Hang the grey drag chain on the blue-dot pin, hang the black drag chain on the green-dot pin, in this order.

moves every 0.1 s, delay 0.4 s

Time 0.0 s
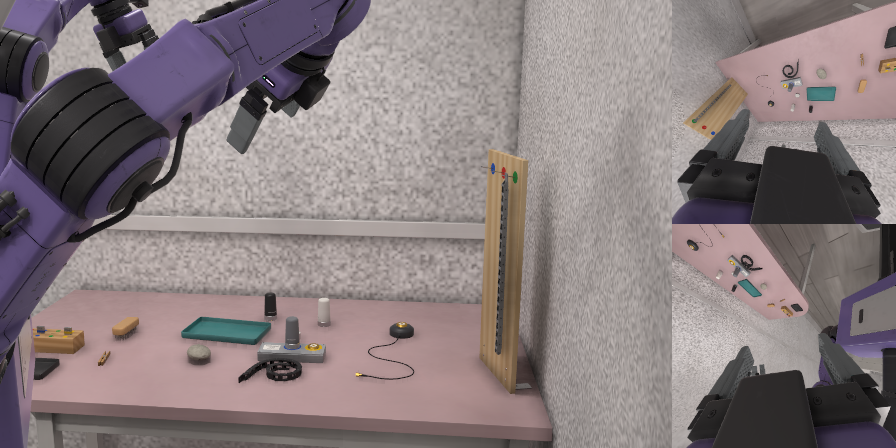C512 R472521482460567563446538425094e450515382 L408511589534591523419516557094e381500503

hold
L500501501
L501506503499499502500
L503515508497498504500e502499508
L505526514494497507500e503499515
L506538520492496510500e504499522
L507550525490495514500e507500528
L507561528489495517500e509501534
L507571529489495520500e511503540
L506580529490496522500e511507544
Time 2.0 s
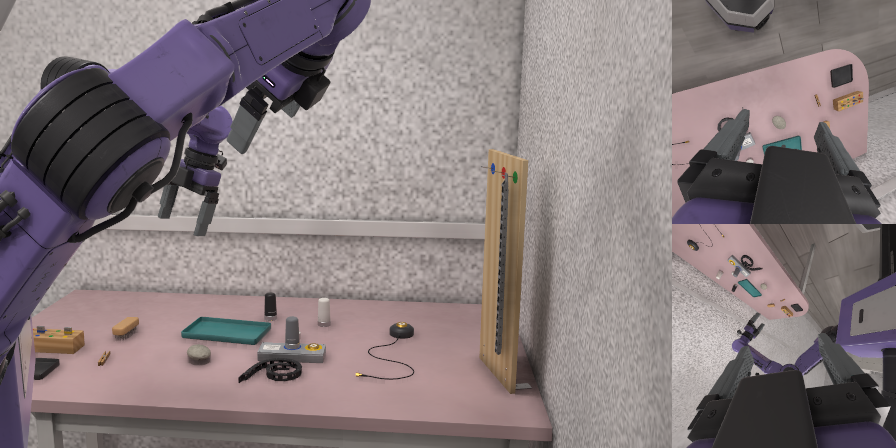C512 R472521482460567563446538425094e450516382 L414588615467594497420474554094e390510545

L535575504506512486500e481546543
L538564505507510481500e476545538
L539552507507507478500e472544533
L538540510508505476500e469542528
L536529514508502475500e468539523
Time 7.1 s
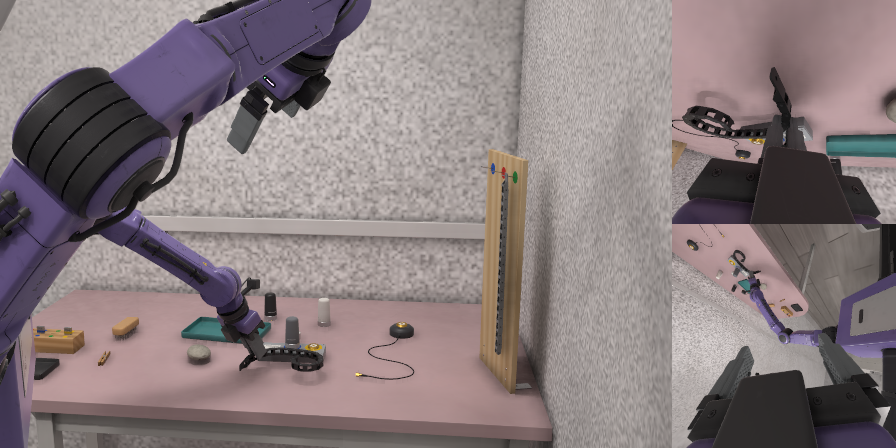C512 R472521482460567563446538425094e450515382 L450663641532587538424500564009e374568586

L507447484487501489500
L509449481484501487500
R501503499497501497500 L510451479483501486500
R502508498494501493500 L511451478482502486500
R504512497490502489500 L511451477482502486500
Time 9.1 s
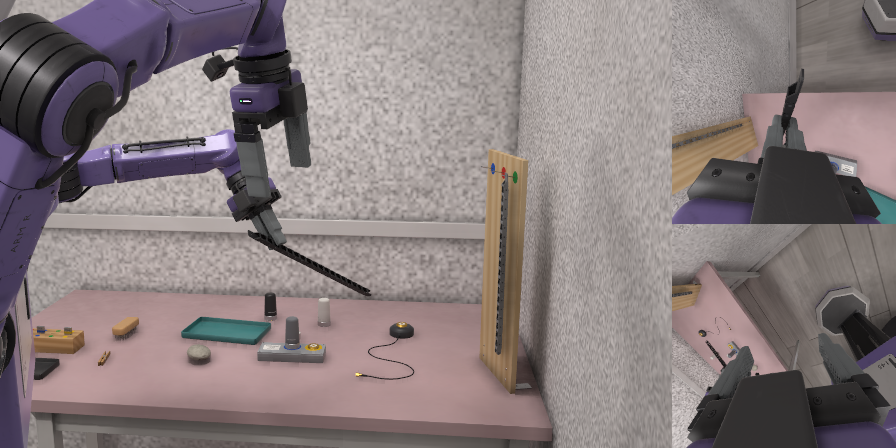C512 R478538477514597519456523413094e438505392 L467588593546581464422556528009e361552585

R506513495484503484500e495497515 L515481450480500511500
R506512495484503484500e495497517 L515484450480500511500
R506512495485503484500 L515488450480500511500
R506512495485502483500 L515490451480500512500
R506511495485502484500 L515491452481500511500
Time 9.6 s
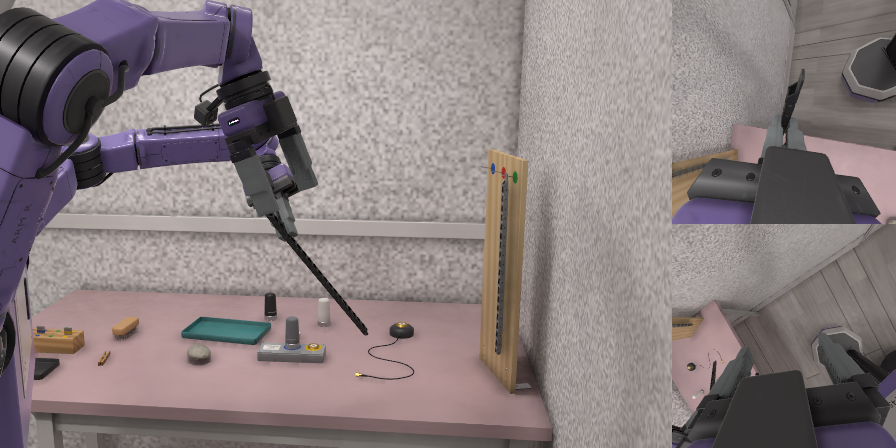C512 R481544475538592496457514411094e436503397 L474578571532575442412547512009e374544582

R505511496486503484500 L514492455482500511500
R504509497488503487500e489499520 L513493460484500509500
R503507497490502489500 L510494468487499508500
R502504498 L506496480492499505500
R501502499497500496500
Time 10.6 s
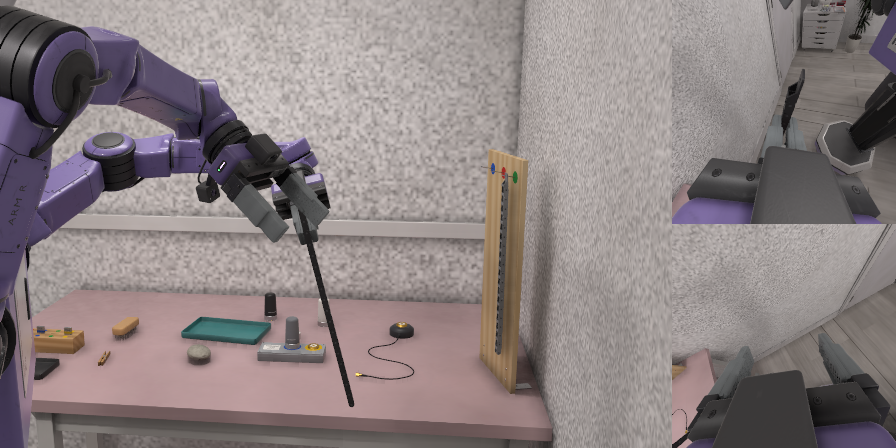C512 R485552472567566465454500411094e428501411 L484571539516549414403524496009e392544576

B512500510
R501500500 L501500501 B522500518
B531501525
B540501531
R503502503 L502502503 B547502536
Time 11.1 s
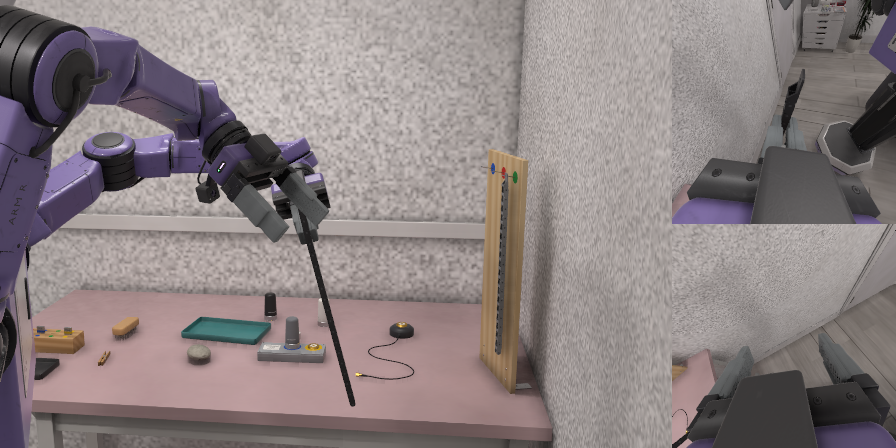C512 R485552473568565466454501411094e428501412 L484571540516549414403524495009e392544576

B554502541
B560503546
B565503550
R501500502 B569503553
B572504554
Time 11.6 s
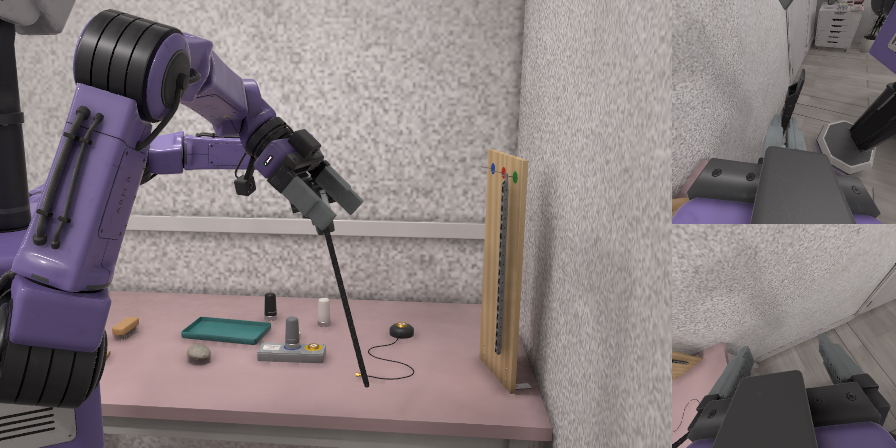C512 R500552493571565473464500407094e447501424 L492571560525549416404524485009e396544585

L500500501 B573504557
R499500501 B573504556
B572504554
B570504553
B567503551
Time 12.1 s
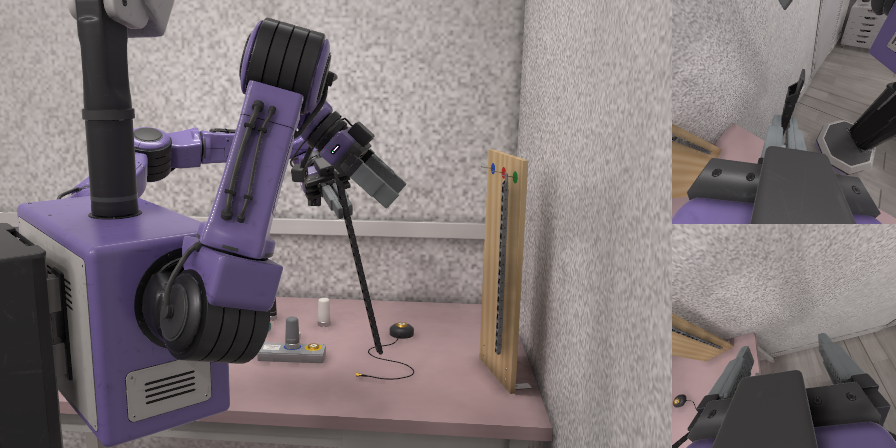C512 R522552533574566487482500402094e481501454 L500571597541549423409524467009e401544602

B562503547
B556503543
B549502538
B542502530
R499499497500500500500 B534501525
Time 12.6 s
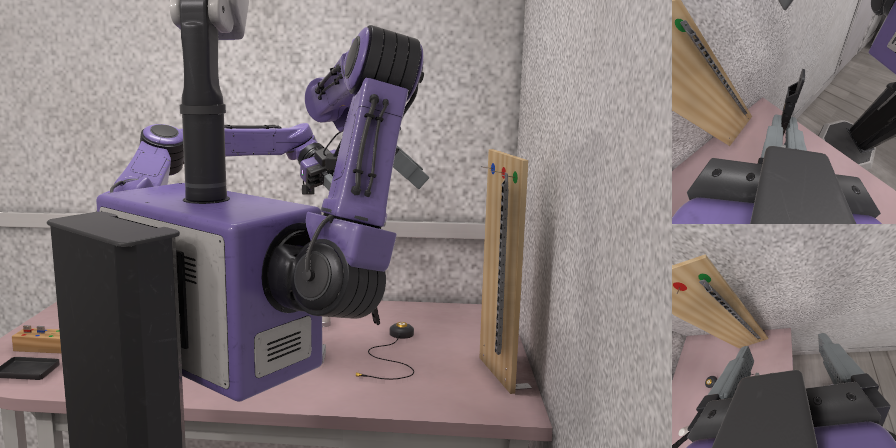C512 R535552578575566501501500400094e511501493 L502572637555549432417524450009e404544623

B525501519
R500499496 L501499497 B515501511
hold
R499498496
hold
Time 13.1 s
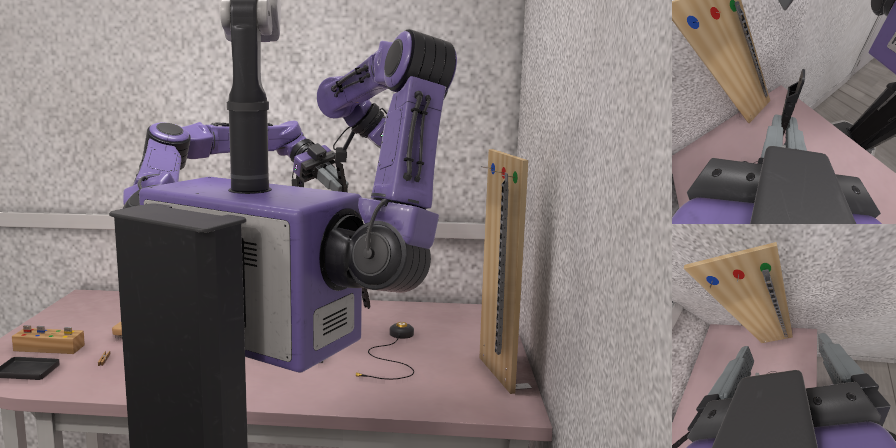C512 R539552607575566510514500401094e527501522 L499572661563548439423524440009e403544636

hold
hold
L500501502
hold
hold
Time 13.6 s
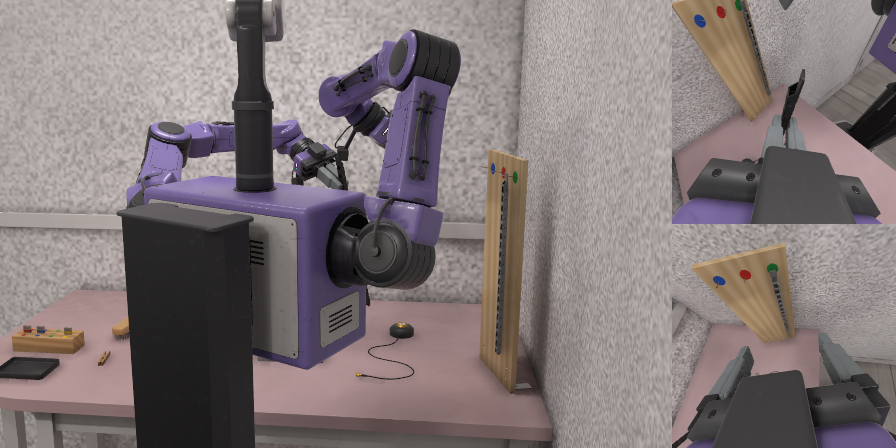C512 R539552609575566511515500401094e529501526 L499571662563549440424524440009e403544639

hold
hold
hold
R510502502 B500500500
R521504503
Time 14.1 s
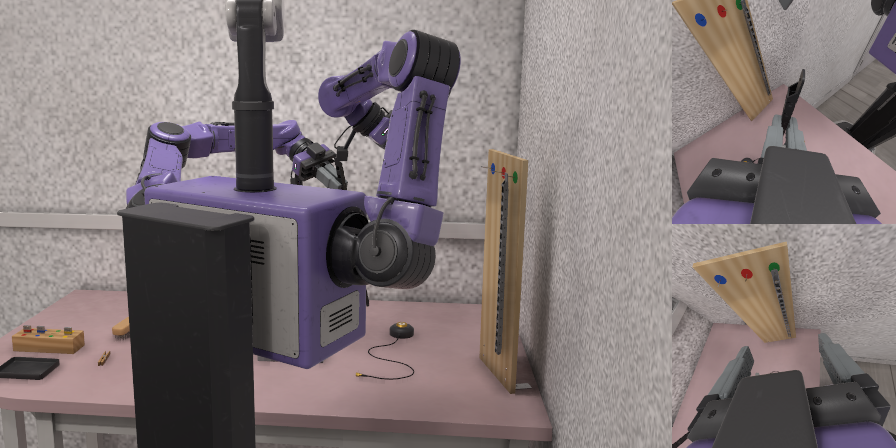C512 R539552610575566511515500401094e529501527 L499571663563549440424524439009e403544638

R534507504
R542509506e528508502
R546510507
R546511507
R541509506
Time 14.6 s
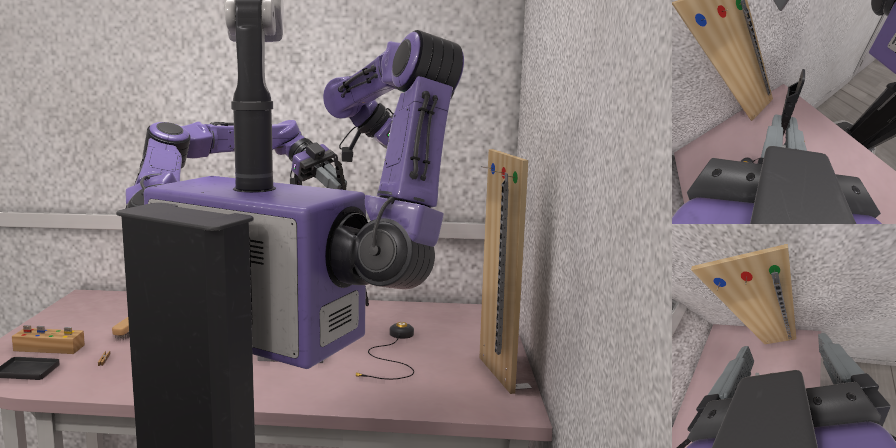C512 R543553611575566511515500401094e530502527 L498571663564549440424524439009e403544638

R534507505
R521504503
Re509504500
hold
hold
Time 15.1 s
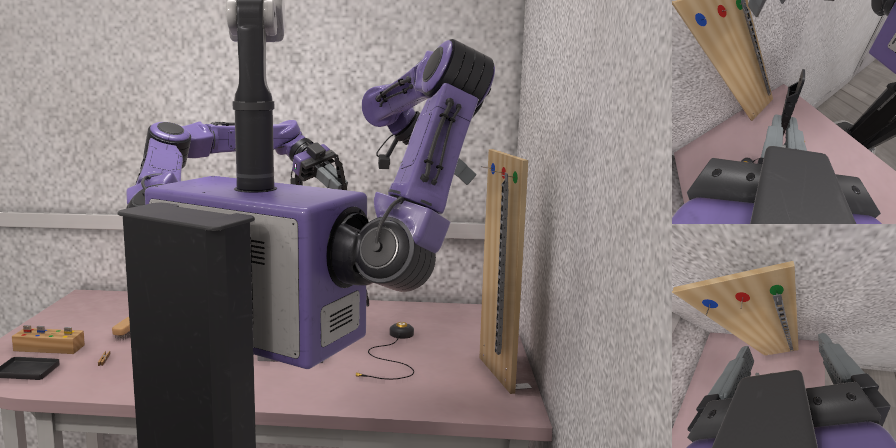C512 R562557614574566511515500401094e542505528 L499571663564549440424524439009e403544638

hold
R508504501500500500460
R518509502500500500460
R528513503500500500460
R532515504500500500486
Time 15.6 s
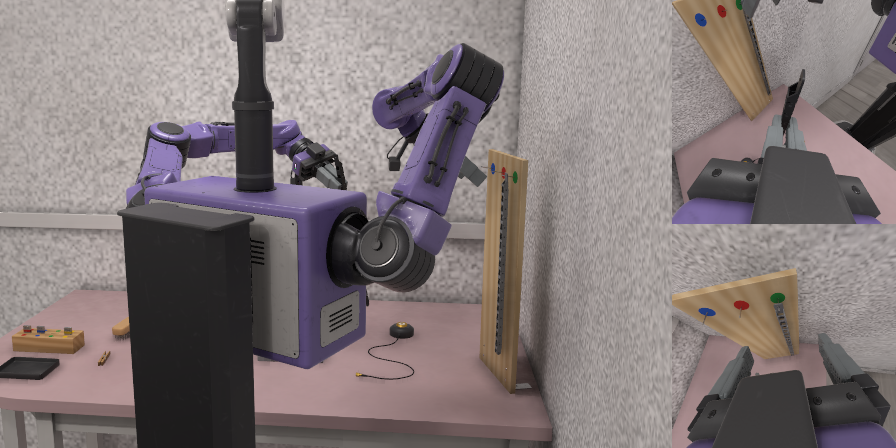C512 R566558614575566511515500401094e546507528 L499571663563549440424524439009e403544638

R532514504e519511502
R529511504
R523507503
R517505502
R510502501
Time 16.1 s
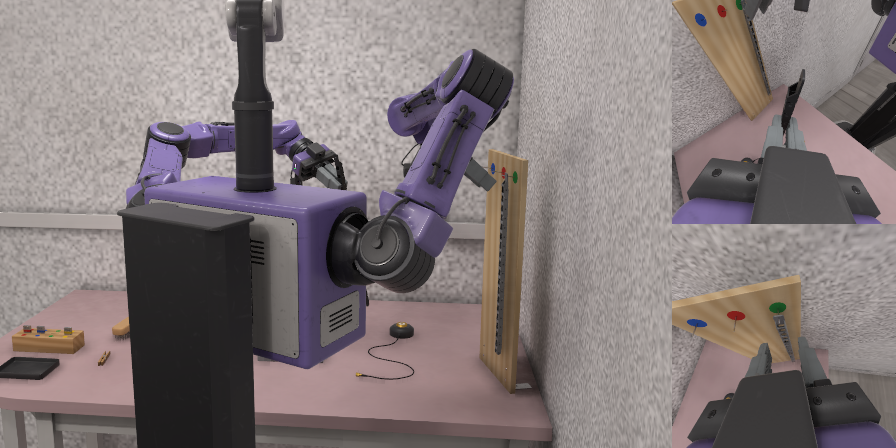C512 R575562615575566511515500401040e549509528 L499571663564549440424524439009e403544638

hold
hold
R500499500500500500460
hold
hold
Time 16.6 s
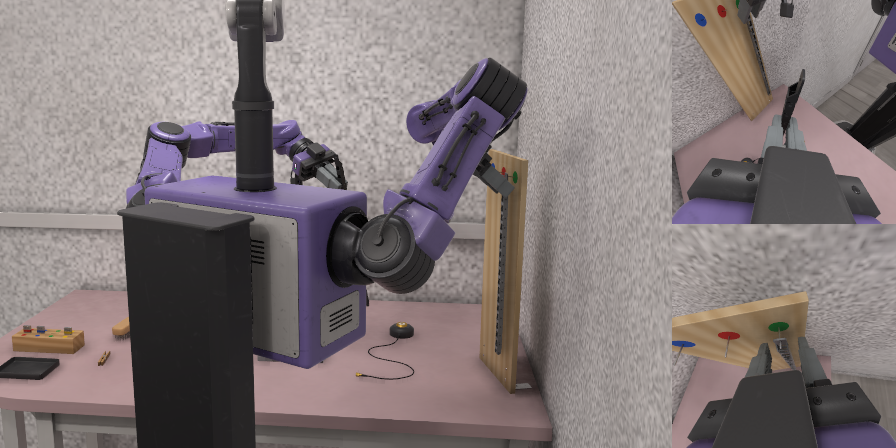C512 R583565617575566511515500401040e555512529 L499571663563549440424524439009e403544638

hold
hold
hold
R497499499
R494499499
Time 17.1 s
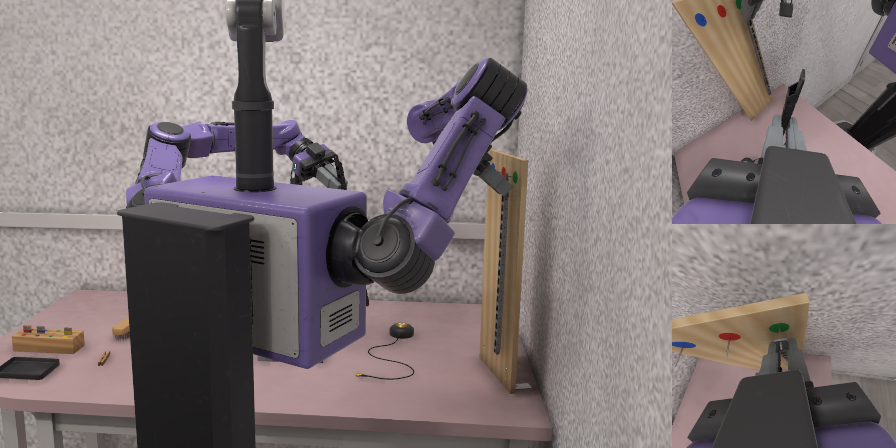C512 R583565617575566511515500401014e555512529 L499571663564549440424524439009e403544638

R489497498
R485497498
R481496502
R480496508e490499510
R480497519500500501500
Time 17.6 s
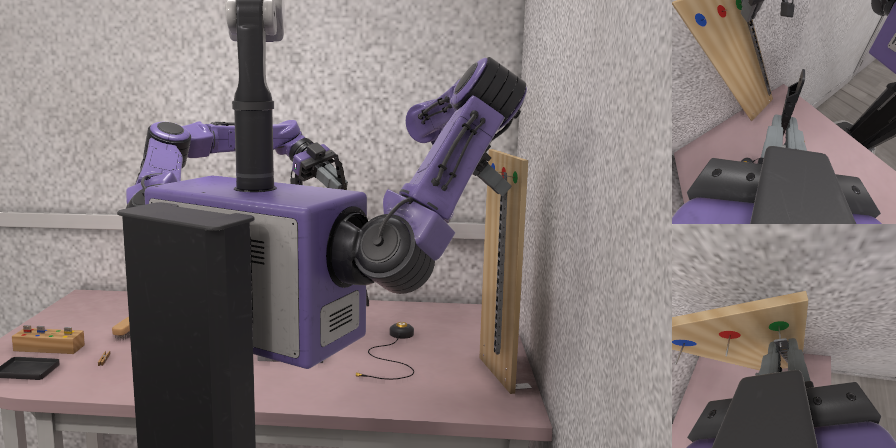C512 R582564617575566511515500401014e554512529 L499571663563549440424524439009e403544638

R483498530500500502500
R486499541
R489500549500500502500e484520544
R491501551500499502500e484525546
R494501550500499502500e484530545
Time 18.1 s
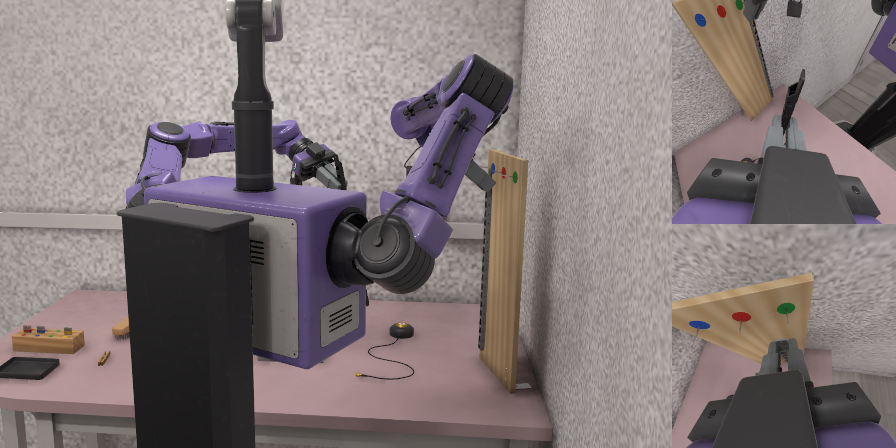C512 R575563619575566511515500401014e550511532 L498571663564549440424524439009e403544638

R499502543e485529538
R504502534500499501500
R509502522
R511501512
R509501505
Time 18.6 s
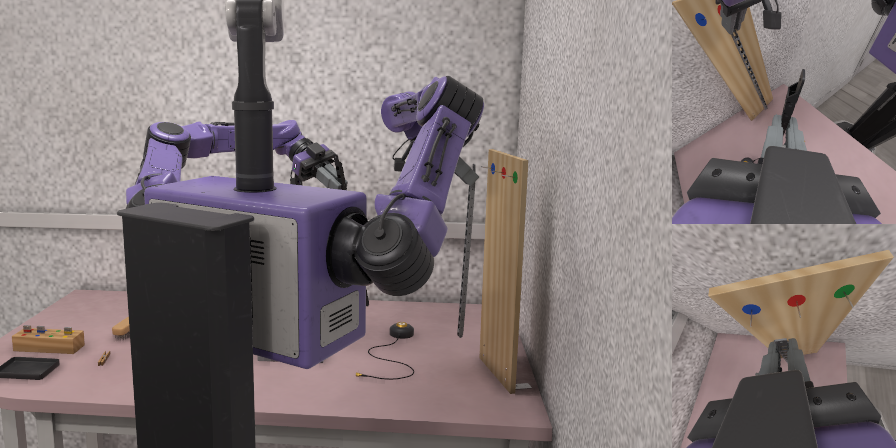C512 R570563640572569510514499401014e543519550 L499572663564549440424524439009e403544638

hold
R502500500
hold
hold
R501499500
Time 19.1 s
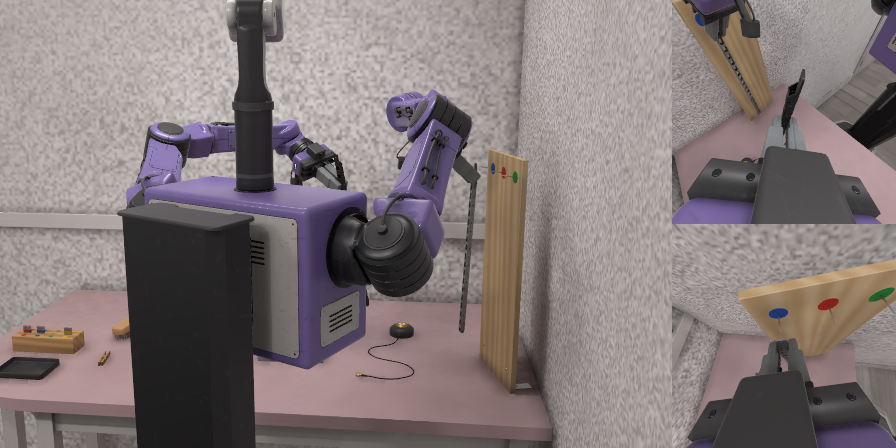C512 R573564648571569511515499401014e540528559 L499571663563549440424524439009e403544638

R504499500
R506499500
R506500500
R506500500
R505500500
R506500500
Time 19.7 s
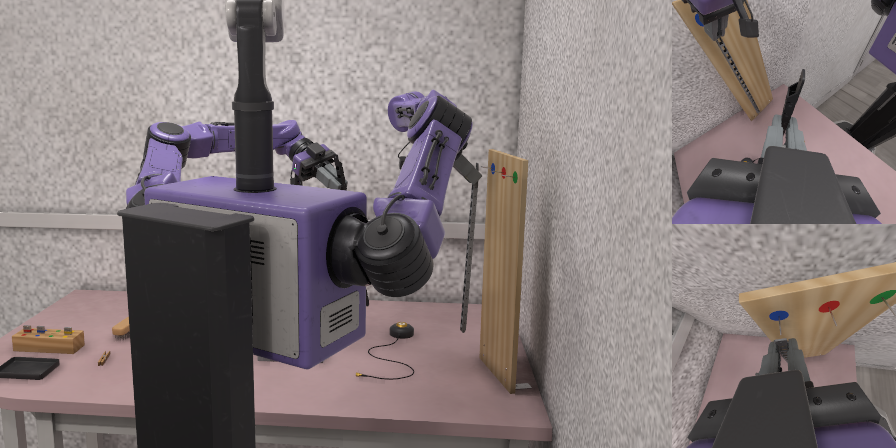C512 R574564648571569511515500401014e540528559 L499571663563549440424524439009e403544638

R506500500501500499500
R506500501501500498500
R506500501501500497500
R506500501500500497500
R506500501500500497500
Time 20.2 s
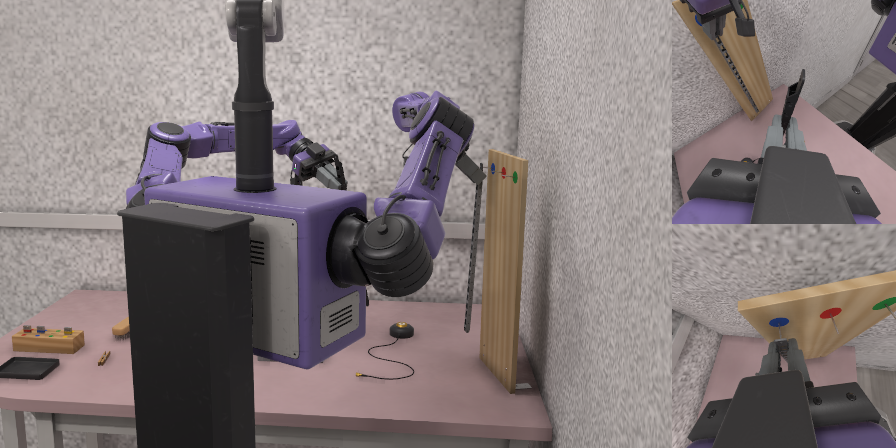C512 R576564649571569511515500401014e541528559 L499571663563549440424524439009e403544638

R506500500500500498500
hold
R503500500
hold
hold
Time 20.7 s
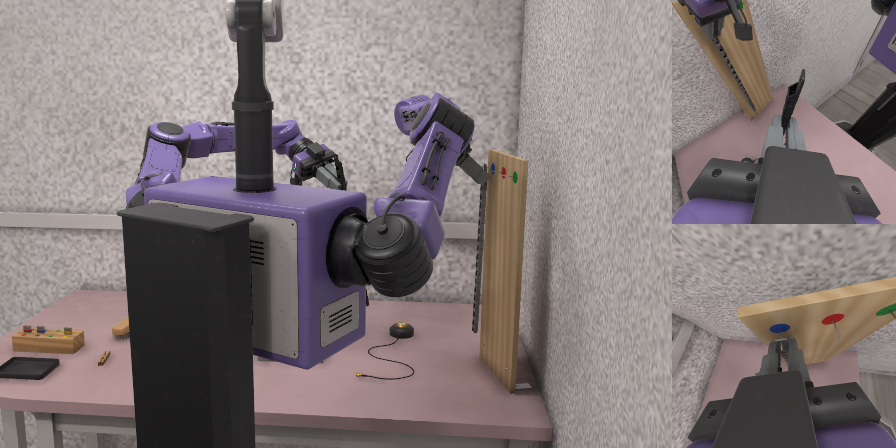C512 R579564649573567511515500401014e541529559 L498571663564549440424524439009e403544638

hold
R500499500500500499521
hold
hold
hold
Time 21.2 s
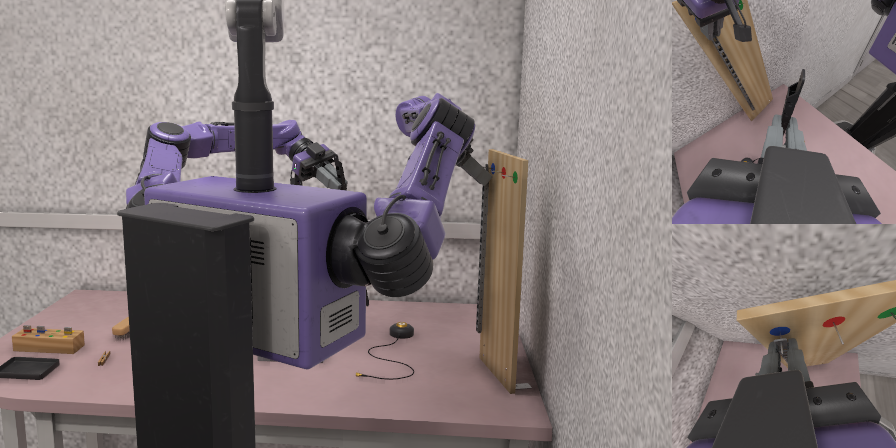C512 R580565649574566511515500401014e541529559 L499571663564549440424524439009e403544638

R494500498
R483499496
R470497491500499500500e495486492
R460495485500498500500e494479486
R457495476501496499500e496472477 L505500496
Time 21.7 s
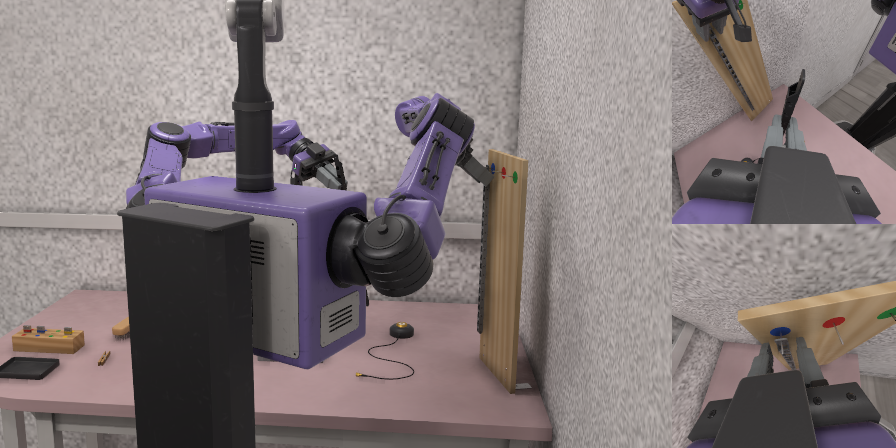C512 R580564649575565511515500401035e541529559 L499571663563549440424524439009e403544638

R457495467501495498500e497467469 L515500490500501500500
R460496459501493498500e499466462 L528500483500503501500
R463497453500492498500e500467458 L538500477500504501500
R466498450500492497500e500470456 L546500473499504501500
R466498448500492497500e499473455 L550501471499505501500
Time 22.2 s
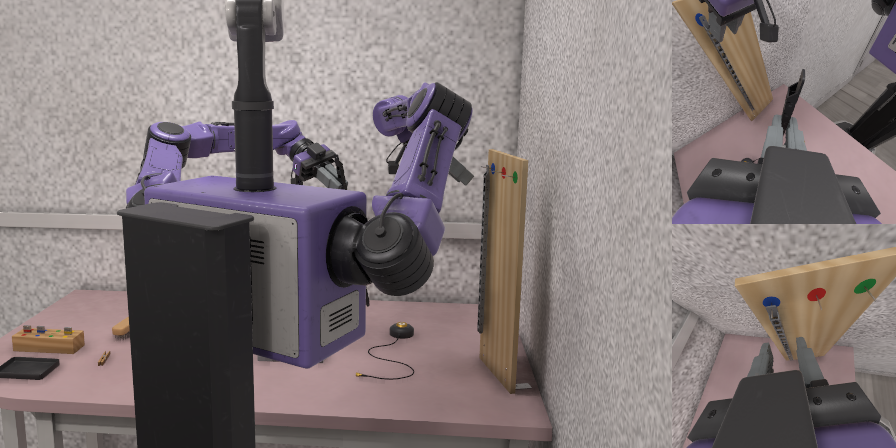C512 R566563644575564514518500402035e539522554 L499572663563548440424524439009e403544638

R466497449501492497500e497476456 L552501470499505501500
R466497451501492497500e496480458 L553501469500505501500
R470497456500493498500e495484463 L553501469500505501500
R474498462500494498500e499490470 L553501468499505501500
R482499473499495499500e502495480 L550501467499505501500
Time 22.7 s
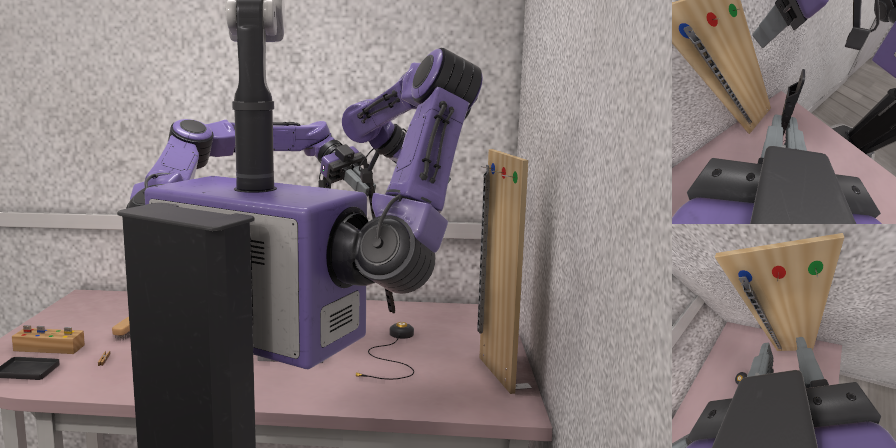C512 R552562626576561524529500404035e539508537 L515572654559549436420522444009e415543639

R490500485e503499490 L545501466499504501500
Re502500497 L538500464499504501500
R499500499500500500500 L530500461499505501500
L523500459499505501500
L518500457499505501500
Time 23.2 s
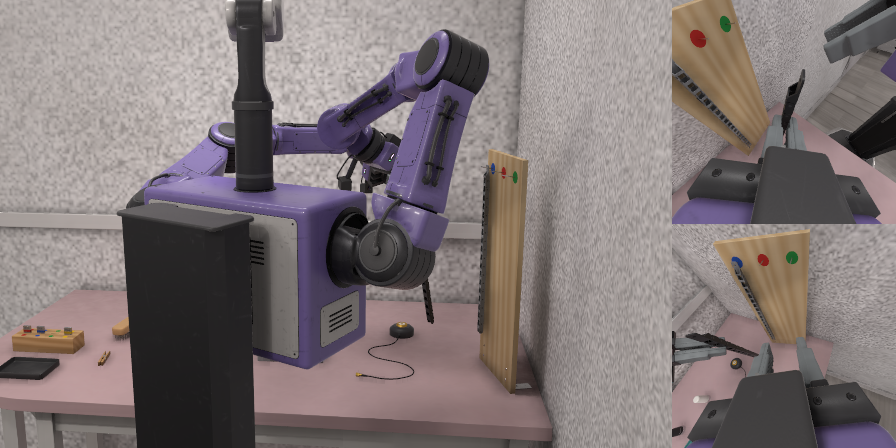C512 R539561607575557533540500408035e538502521 L539572639551550430415520451009e436544636

L514499460500504500500
L511499466500504500500
L507500476500503500500
L504500487
hold
